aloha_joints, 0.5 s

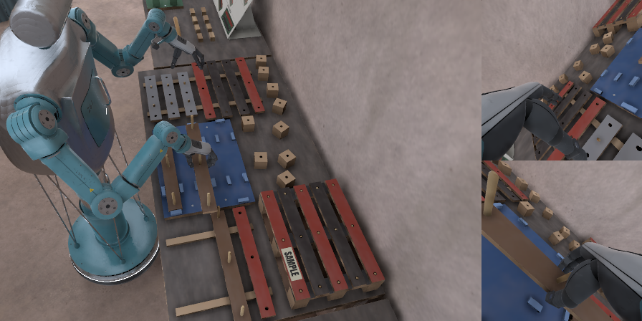R joints 29 19 -36 111 14 -88 31, 476 -114 135, 0 0 -100, 98 19 0, 45, tips 15 15 124, 21 74 125, 4 75 126. L joints 18 23 10 132 27 -110 9, 415 320 231, 0 0 -100, -100 0 0, 96, tips 15 12 123, 21 -106 124, 4 -106 125. Torso joints 416. Base. Camera 527 -988 1245, 7 62 -78, 100 -5 5
[0.314, 0.406, 0.173, 2.303, 0.467, -1.917, 0.156, 1.00, 0.015, 0.012, 0.123, 0.021, -0.106, 0.124, 0.004, -0.106, 0.125, 0.515, 0.331, -0.630, 1.945, 0.240, -1.530, 0.534, 0.47, 0.015, 0.015, 0.124, 0.021, 0.074, 0.125, 0.004, 0.075, 0.126, 0.416, 0.000, 0.000, 0.000]

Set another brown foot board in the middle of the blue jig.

[0.312, 0.405, 0.174, 2.304, 0.468, -1.915, 0.155, 1.00, 0.015, 0.012, 0.123, 0.021, -0.106, 0.124, 0.004, -0.106, 0.125, 0.525, 0.165, -0.844, 1.703, 0.059, -1.381, 0.690, 0.31, 0.016, 0.034, 0.121, 0.021, 0.065, 0.124, 0.004, 0.066, 0.124, 0.417, 0.000, 0.000, 0.000]
